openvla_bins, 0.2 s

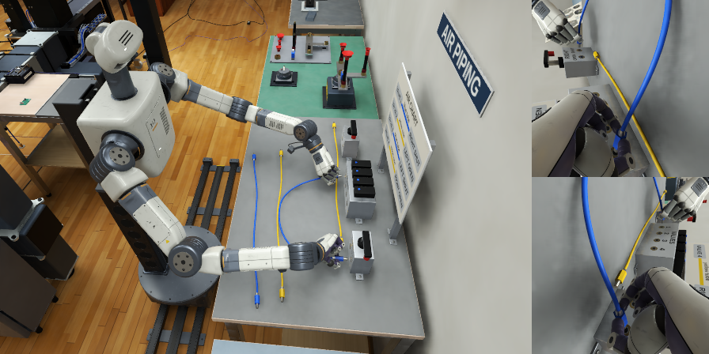R 238 264 1117, 72 56 41, 11 -67 73, 4, tips 18 32 107, 19 56 109, 7 45 63, -10 43 56, -22 42 51. L 273 3 1357, 73 47 49, 9 -79 61, 3, tips 20 -33 107, 18 -58 108, 7 -45 63, -10 -43 56, -22 -42 51. Base. Camera 1895, -4 -68 -73

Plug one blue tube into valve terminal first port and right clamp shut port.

128 128 128 128 128 128 0 128 128 128 128 128 128 128 128 128 128 128 128 128 128 128 128 128 128 128 129 129 0 127 129 128 128 128 128 128 128 128 128 128 128 128 128 128 128 128 128
